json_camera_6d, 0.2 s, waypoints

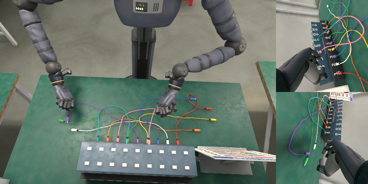R -397 92 936, -36 88 33, 87 44 -23, 10, tips 17 29 106, 18 65 108, 7 43 74, -10 40 66, -21 39 60. L 146 116 845, 28 92 29, 91 -35 23, 10, tips 18 -29 106, 18 -64 107, 6 -43 74, -10 -40 66, -22 -39 60. Base. Camera 1760, 2 -49 -87
{"right": {"position": [-0.397, 0.092, 0.936], "rotation": [0.344, -0.201, 0.917, 0.868, 0.440, -0.229], "gripper": 0.010, "thumb": [0.017, 0.029, 0.106], "index": [0.018, 0.065, 0.108], "middle": [0.007, 0.043, 0.074], "ring": [-0.010, 0.040, 0.066], "little": [-0.021, 0.039, 0.060]}, "left": {"position": [0.146, 0.116, 0.845], "rotation": [-0.317, -0.199, 0.927, 0.907, -0.349, 0.235], "gripper": 0.010, "thumb": [0.018, -0.029, 0.106], "index": [0.018, -0.064, 0.107], "middle": [0.006, -0.043, 0.074], "ring": [-0.010, -0.040, 0.066], "little": [-0.022, -0.039, 0.060]}, "base": [0.000, 0.000, 0.000]}

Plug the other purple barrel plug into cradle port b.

{"right": {"position": [-0.397, 0.097, 0.935], "rotation": [0.289, -0.227, 0.930, 0.908, 0.372, -0.191], "gripper": 0.010, "thumb": [0.017, 0.029, 0.107], "index": [0.018, 0.065, 0.108], "middle": [0.007, 0.043, 0.074], "ring": [-0.010, 0.040, 0.065], "little": [-0.021, 0.039, 0.060]}, "left": {"position": [0.176, 0.111, 0.852], "rotation": [-0.376, -0.174, 0.910, 0.858, -0.435, 0.272], "gripper": 0.009, "thumb": [0.018, -0.029, 0.106], "index": [0.018, -0.064, 0.107], "middle": [0.007, -0.043, 0.074], "ring": [-0.010, -0.040, 0.066], "little": [-0.021, -0.039, 0.060]}, "base": [0.000, 0.000, 0.000]}
